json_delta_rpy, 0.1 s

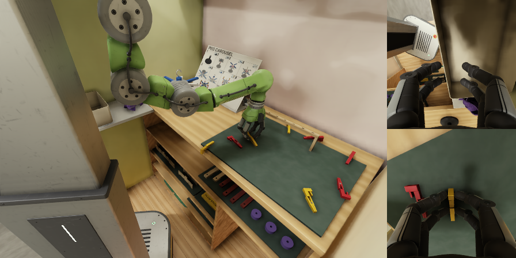R 197 -623 33, 0 0 -100, 27 -96 0, 13, tips 19 -15 145, 18 14 145, -18 14 145, -18 -13 145. L 337 170 157, 2 -5 -100, 91 41 0, 39, tips 18 27 147, 18 -27 146, -18 -27 147, -18 27 146. Base. Camera -444 -316 558, 80 -7 -60, -8 -100 0

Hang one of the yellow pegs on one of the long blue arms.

{"right": {"grip": 0.17}}
